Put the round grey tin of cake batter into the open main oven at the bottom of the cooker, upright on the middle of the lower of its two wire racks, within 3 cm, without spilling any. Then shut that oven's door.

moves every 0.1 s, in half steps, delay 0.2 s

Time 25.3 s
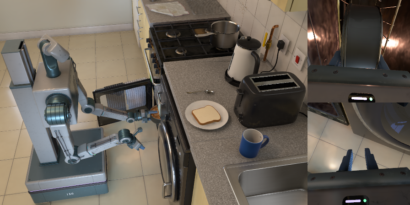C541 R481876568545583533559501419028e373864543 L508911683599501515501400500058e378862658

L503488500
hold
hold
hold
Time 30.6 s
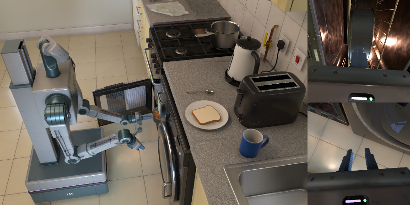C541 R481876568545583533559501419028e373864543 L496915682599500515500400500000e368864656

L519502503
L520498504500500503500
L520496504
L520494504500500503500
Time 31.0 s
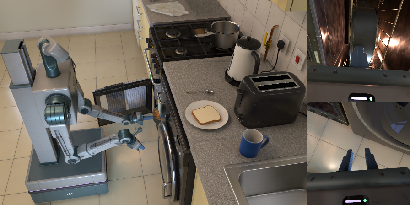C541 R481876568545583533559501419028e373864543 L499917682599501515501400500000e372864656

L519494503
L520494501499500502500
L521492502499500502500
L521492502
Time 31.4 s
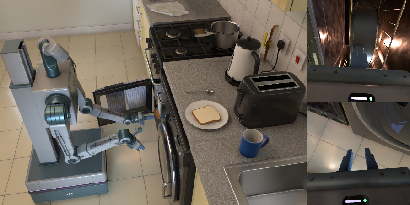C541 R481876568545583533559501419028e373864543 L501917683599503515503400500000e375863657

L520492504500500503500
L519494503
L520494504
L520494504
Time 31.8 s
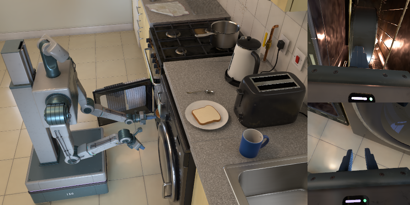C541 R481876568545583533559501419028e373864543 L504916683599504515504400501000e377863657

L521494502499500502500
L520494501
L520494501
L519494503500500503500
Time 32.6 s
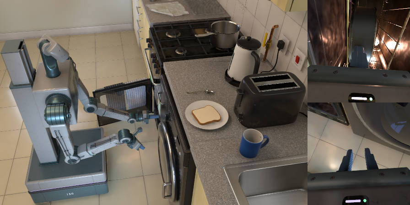C541 R481876568545583533559501419028e373864543 L510916684599506515506400501000e383861658

L519494503500500503500
L519494503
L520494501
L521494502
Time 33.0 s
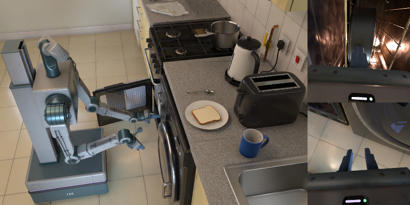C541 R481876568545583533559501419028e373864543 L513915684599507515507400501000e386860658

L521494502499500502500
L519494503
L519492503
L519492503500500503500
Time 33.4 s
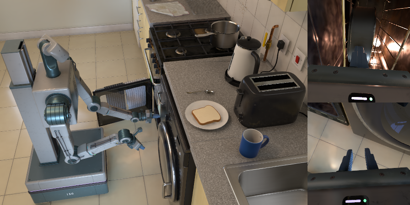C541 R481876568545583533559501419028e373864543 L516915685598509515508400501000e389859658

L520492504
L519494503
L520494504
L519494503
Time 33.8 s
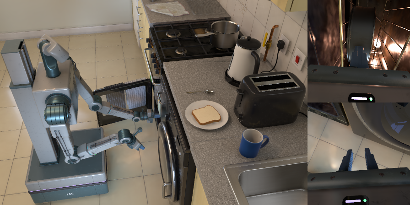C541 R481876568545583533559501419028e373864543 L519915685598510515510400501000e392858659

L519494503500500503500
L519494503
L519494503
L521492502
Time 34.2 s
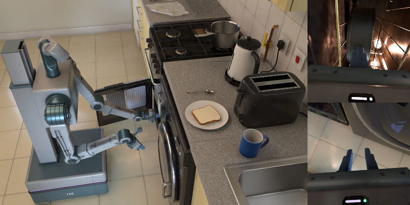C541 R481876568545583533559501419028e373864543 L522914686598511515511401501000e396857659

L519494503499500502500
L519494503
L520492504500500503500
L519494503
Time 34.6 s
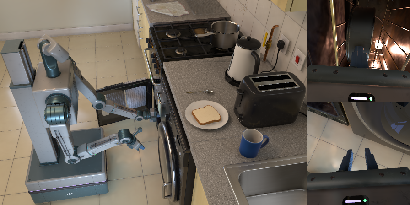C541 R481876568545583533559501419028e373864543 L525914686598512515512401502000e399855660

L521492502
L519494503
L514494502499500502500
hold
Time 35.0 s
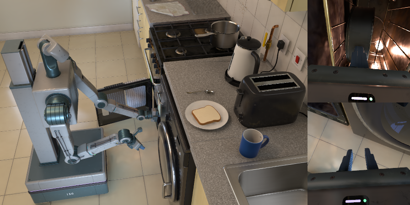C541 R481876568545583533559501419028e373864543 L528914687598513515513401502000e403853660

hold
hold
hold
L484498497
L465500494
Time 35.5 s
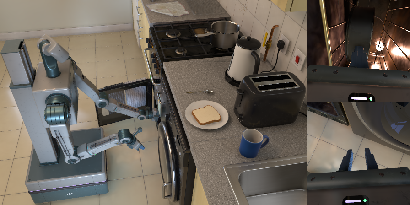C541 R481876568545583533559501419028e373864543 L529914687598514515514401502000e405852660

L431502489
L401500484
L375498481
L358494479503500500500
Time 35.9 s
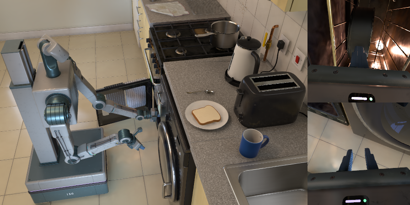C541 R481876568545583533559501419028e373864543 L524914686598514515514401502000e399855660

L349490477510502498500
L346488477518504497500
L354486481538506495500
L362484483555508494500
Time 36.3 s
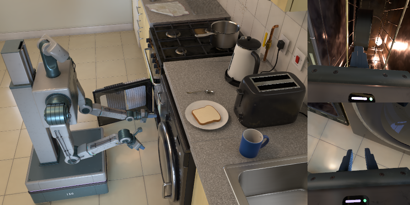C541 R481876568545583533559501419028e373864543 L503914683598514515514401500000e374863657

L373482487567510492500
L380480487575510492500
L384478488577510492500
L387476491577508492500
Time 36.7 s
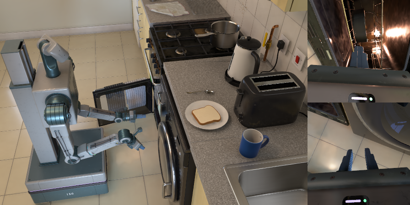C541 R481876568545583533559501419028e373864543 L481912680599507514511404473000e351865656

L386476495577506492500
L385476500579504493500
L385476500579502493500
L386474498579500493500
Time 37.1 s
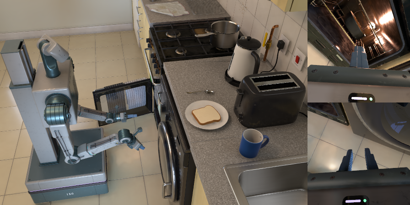C541 R481876568545583533559501419028e373864543 L464909679599499511506423436000e336863657

L384474491578500495500
L384474486578498495500
L379474476578498495500
L377474469579498493500
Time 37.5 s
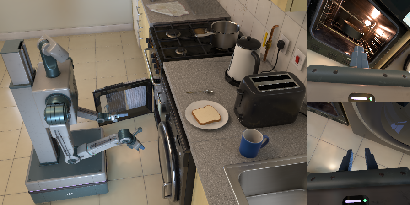C541 R481876568545583533559501419028e373864543 L446905679599492508504455411000e321858659

L375474462579496493500
L376472461579496493500
L377472466577496492500
L377472478577496492500
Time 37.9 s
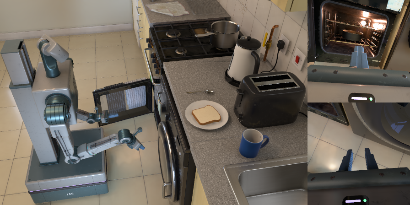C541 R481876568545583533559501419028e373864543 L428902674599487505504495400000e307852658

L380476493577496492500
L384478510577496492500
L390480525579500491500
L395482537579504491500
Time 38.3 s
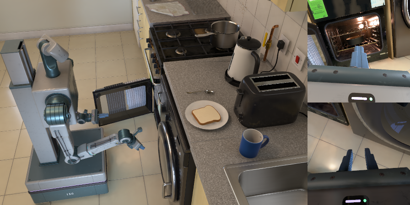C541 R481876568545583533559501419028e373864543 L409898671598482501507535407000e294844658

L399484545577510486500
L399486551574516484500
L401490555572522480500
L403494562569528480500
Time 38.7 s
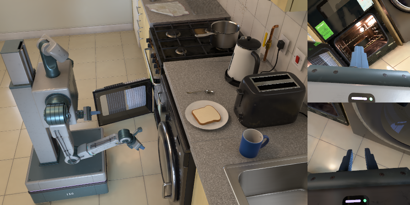C541 R481876568545583533559501419028e373864543 L393896677597479490508569429000e287836667

L407498576568532479500
L415502591565534479500
L437502606562530479500
L464502614556526480500
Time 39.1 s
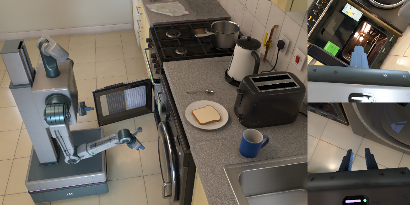C541 R481876568545583533559501419028e373864543 L378895686592477468508590458000e288830682

L499498609551518480500
L529496595544514482500
L546496570534508484500
L549494547526506488500
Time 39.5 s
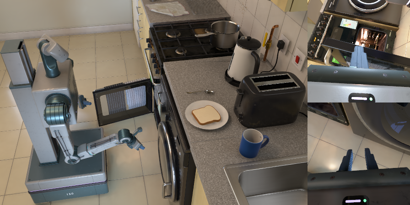C541 R481876568545583533559501419028e373864543 L372896703584480449514598485000e296828696

L535496524
L519496511510502495500
hold
L502496501501500498500
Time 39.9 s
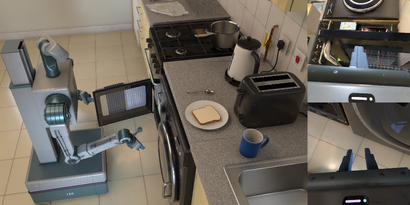C541 R481876568545583533559501419028e373864543 L378895710581482444520598497000e304829702

L500498500
hold
L503498500
L514496493503502500500
L526496488505504497500
L538496474508506496500
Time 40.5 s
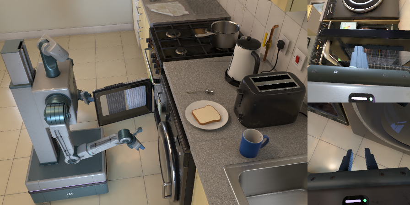C541 R481876568545583533559501419028e373864543 L379895711580482443521598498000e305830703

L544496461508508496500
L542496447506510500500
L539498436504514501500
L538498427503516503500
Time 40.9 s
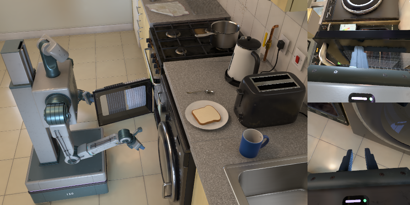C541 R481876568545583533559501419028e373864543 L384895708579483441522598501000e306830703

L539498420503516503500
L544498411505518504500
L550498401505516504500
L559500393506516505500
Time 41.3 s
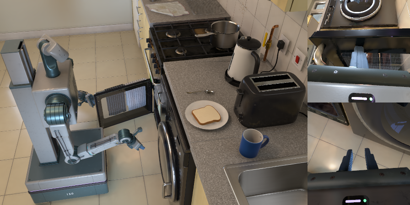C541 R481876568545583533559501419028e373864543 L390895698574484435522598501000e305832701

L566500388506512505500
L574500387508508506500
L581500388508504506500
L587500390508500506500
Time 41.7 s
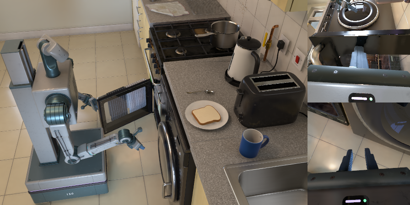C541 R481876568545583533559501419028e373864543 L397896684569487429520598502000e305836696

L593498396508496506500
L598500400508490506500
L604498405508486506500
L607500410506482505500
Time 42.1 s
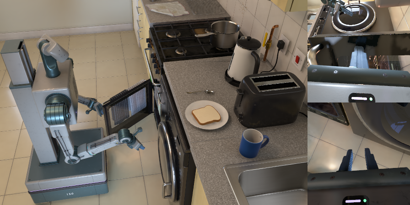C541 R481876568545583533559501419028e373864543 L412896665568493427516599505000e307842687

L611498415506478505500
L614498421506476505500
L619498425508474506500
L623498431506472508500
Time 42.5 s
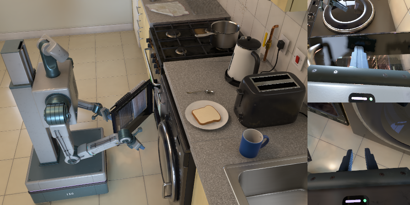C541 R481876568545583533559501419028e373864543 L426897653573497432513599509000e311851673

L627498437506470508500
L630498445506468508500
L631500451505468507500
L634500456504468508500
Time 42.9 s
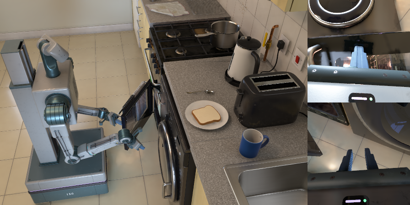C541 R481876568545583533559501419028e373864543 L446897640583502444507599514000e320858657

L634500462504468508500
L634498469504468508500
L627498477504470508500
L618498482504474508500
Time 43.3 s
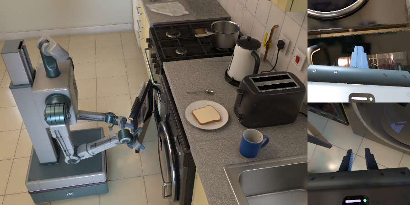C541 R481876568545583533559501419028e373864543 L467897633591507459500599517000e333863642

L605498487502476507500
L591498491502480507500
L580498495502484504500
L568498497502486504500
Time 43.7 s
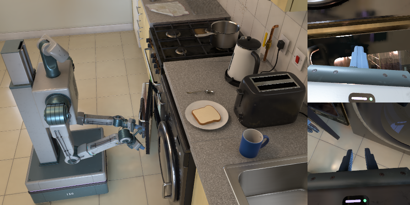C541 R481876568545583533559501419028e373864543 L486898630596511473494598518000e348865632

L560498501500488503500
L550498500500490503500
L544498501500492503500
L540498500500494503500
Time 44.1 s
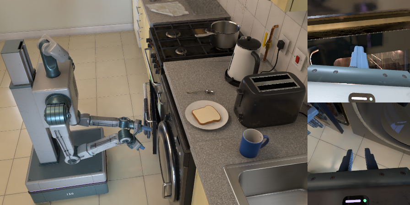C541 R481876568545583533559501419028e373864543 L497898629597514481490598518000e358865629

L538498501500494503500
L536496501500494503500
L533496502
hold
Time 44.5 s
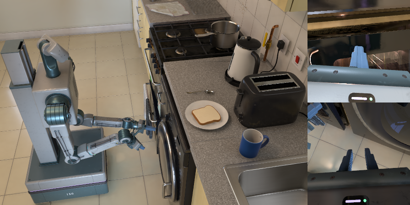C541 R481876568545583533559501419028e373864543 L504898629598515485488598518000e364864628

hold
hold
hold
L500498500
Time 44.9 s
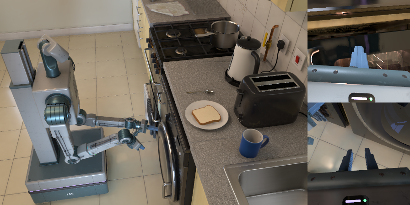C541 R481876568545583533559501419028e373864543 L508897629598516487486598518000e368864628

hold
L493496502500500500510
L476492503500498500509
L450486507500498500540
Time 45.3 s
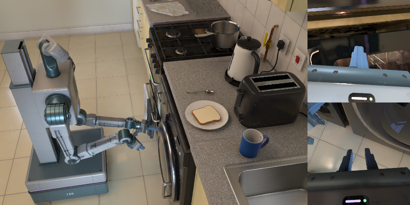C541 R481876568545583533559501419028e373864543 L508898629598516487486598518000e368864628

L416474510500500500540
L392460513500500500540
L378450515500500500540
L382446516500500500540
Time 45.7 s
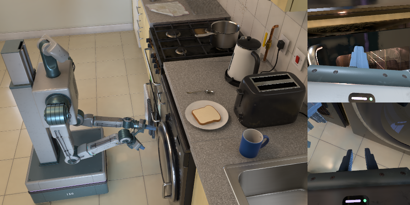C541 R481876568545583533559501419028e373864543 L502896630598516488486597517008e362864627

L400450513501500498540
L426462510501500498540
L455476507501500498540
L477486502500500500522
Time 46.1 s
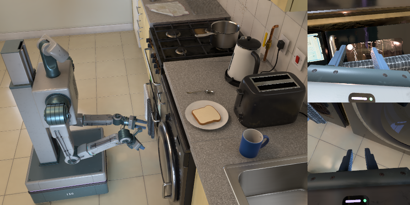C541 R481876568545583533559501419028e373864543 L485889632598517487486597518069e343863625

hold
hold
hold
hold
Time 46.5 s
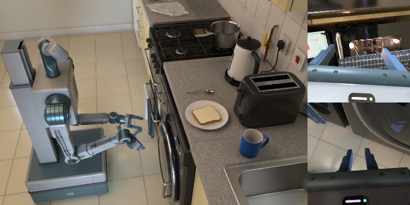C541 R481876568545583533559501419028e373864543 L479886633598517488486597518110e337862624

hold
hold
hold
hold
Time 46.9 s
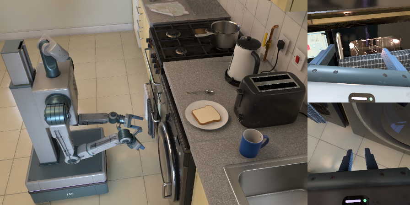C541 R481876568545583533559501419028e373864543 L479886633598517488486597518110e337862624

hold
hold
hold
hold
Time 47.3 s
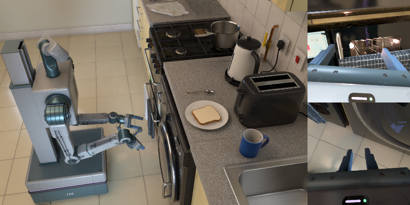C541 R481876568545583533559501419028e373864543 L479886633598517488486597518110e337862624

hold
hold
hold
hold
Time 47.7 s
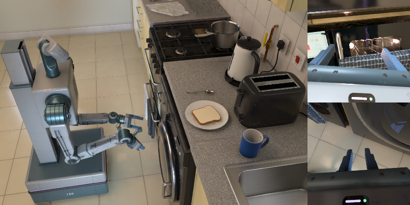C541 R481876568545583533559501419028e373864543 L479886633598517488486597518110e337862624

done
